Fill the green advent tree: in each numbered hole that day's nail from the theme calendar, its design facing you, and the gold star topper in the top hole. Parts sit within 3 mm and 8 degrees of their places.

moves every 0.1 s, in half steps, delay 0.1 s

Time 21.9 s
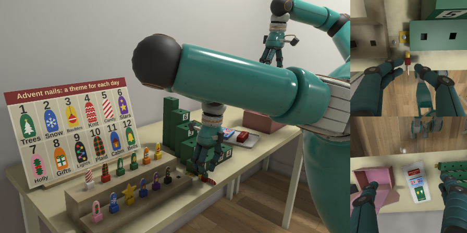C519 R592537504499600500429499429126t500425646i512574647m488574647e663494528 L528602428500600500573500568022t500520645i512481646m488481647e493515368

L501522497
L499524498
L498522501e499504509
L500516500
L500508500
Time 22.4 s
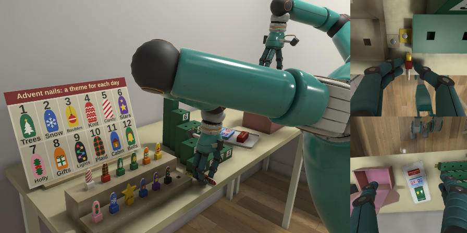C519 R592537504500600500429499429126t500425646i512574647m488574647e662495528 L528608428500600500572500569022t500520645i512481646m488481647e492518370

L500502500500498500500
hold
hold
Lt500495500i500505500m500505500
hold
Lt500495500m500505500
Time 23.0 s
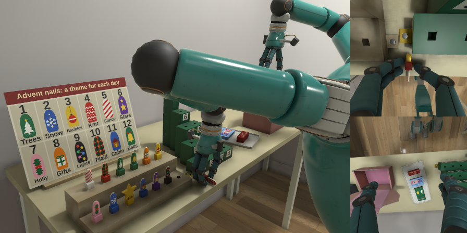C519 R592537504499600500429499429126t500425646i512574647m488574647e662495528 L528608428500600500572500570021t500520645i512482646m488482647e492518370

Lt500495500i500505500m500505500
Lt500495500i500505500m500505500
Lt500495500i500505500m500505500
Lt500501500i500500499m500505500
Lt500497499i500503499m500502499
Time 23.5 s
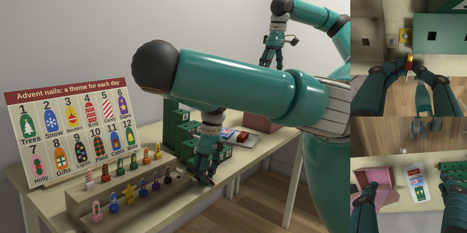C519 R593537504499600500429499429126t500425646i512574647m488574647e662495528 L528608428500600500572500570009t500514646i512487647m488489647e492518370

L500502500t500494497i500505498m500503498
Lt500490496i500508498m500504498
Lt500489496i500508497m500506498
Lt500490496
hold
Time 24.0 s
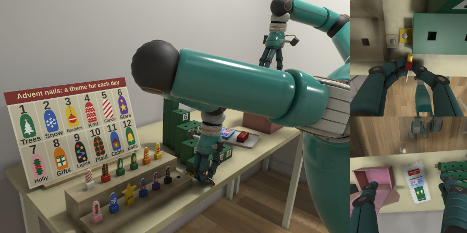C519 R593537504499600500429499429126t500425646i512574647m488574647e662495528 L528608428500600500572500570007t500513645i512487647m488490647e492518370

Li500508497m500506497
hold
hold
L500486500
L500466500
L496440506501498496500
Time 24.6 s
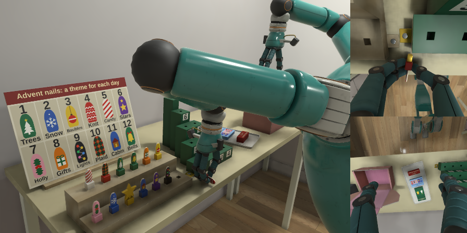C519 R592537504500600500429499429126t500425646i512574647m488574647e662495528 L528606428500600500572500570007t500513645i512487647m488490646e493517370

L492422513500492489500
L487424524498486482500
L484436531497482474500e505482492
L481448537498478471500e503486497
L479456537498478471500
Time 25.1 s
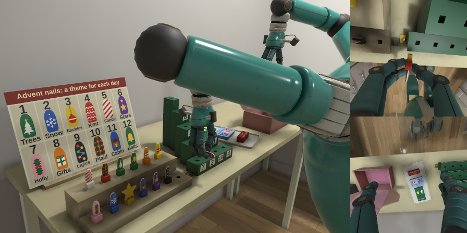C519 R593537504499600500429499429126t500425646i512574647m488574647e663494528 L526587434516599500562490578007t500513645i512487647m488490646e495511364

L481464535498478471500
L481466535498478471500
L481468535500478470500
L481470537500478470500
L481470537499480473500
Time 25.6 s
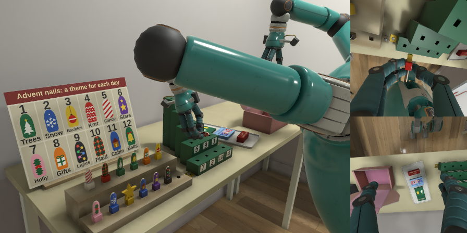C519 R592537504499600500429499429126t500425646i512574647m488574647e663494528 L521577444542591505540477589007t500513645i512487647m488490646e494511366

L481474535499480473500
L481474535498478471500
L481476535498478471500
L483478534498478471500
L483478534499478473500
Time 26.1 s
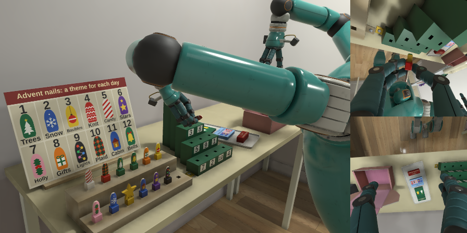C519 R592537504499600500429499429126t500425646i512574647m488574647e663494528 L515569455565574516511471595007t500513645i512487647m488490646e493515372

L481478535499478473500
L483478534498480471500e499512520
L483480534498478471500e499510520
L483480534499478473500
L483482536498478471500
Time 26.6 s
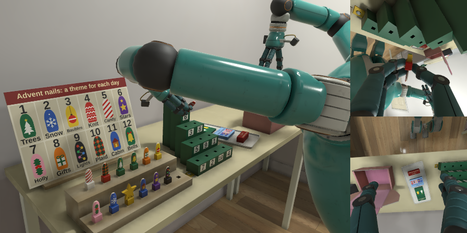C519 R592537504499600500429499429126t500425646i512574647m488574647e663494528 L511563463577557528486473595007t500513645i512487647m488490646e492518377

L483482536498478471500
L483482534499478473500
L483484534499478473500
L483484534500478470500
L485484535500478470500
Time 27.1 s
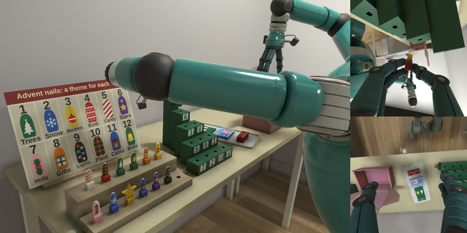C519 R593537504499600500429499429126t500425646i512574647m488574647e663494528 L506557473582536544460482590007t500513645i512487647m488490646e491524381

L485486535498478471500
L485484535498478471500
L484488533499478473500
L484488533499478473500
L484490533498478471500
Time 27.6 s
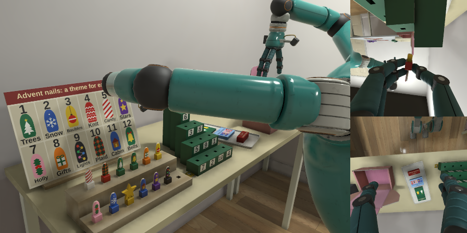C519 R592537504499600500429499429126t500425646i512574647m488574647e663494528 L502553483578515560439497580007t500513645i512487647m488490646e491530383

L484494533499478473500
L489510527501484478500
L494522519501490485500
L497518510500494494500
Lm500505498
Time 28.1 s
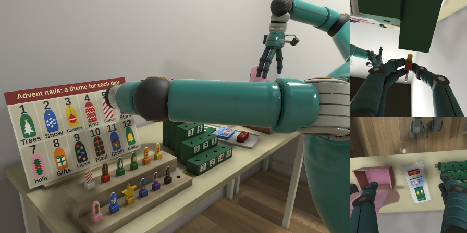C519 R592537504499600500429499429126t500425646i512574647m488574647e663494528 L498555491570500571429511570007t500513645i512487647m488490646e491536384

hold
L499500498500500500500
hold
L498502501500502500500
L496506501500506500500
L499508503
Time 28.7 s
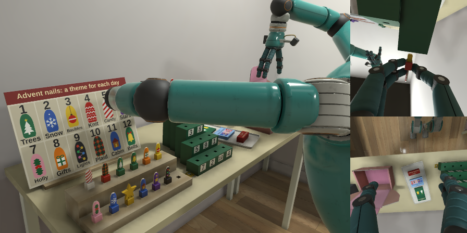C519 R592537504499600500429499429126t500425646i512574647m488574647e663494528 L498555491570500571429510570007t500513645i512487647m488490646e491537384

L499506503
L500506500
L500508500e499498504
L500510500
L500510500
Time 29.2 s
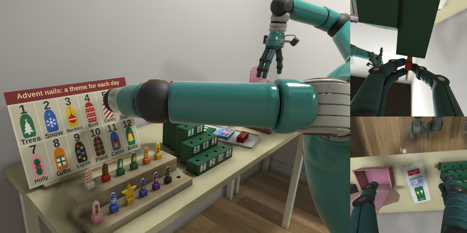C519 R592537504499600500429499429126t500425646i512574647m488574647e663494528 L498557491572500570431511571007t500513645i512487647m488490646e491538387

L500508500
hold
hold
hold
L500502500t500496498i500505498m500503499
Lt500501500i500501500m500501500
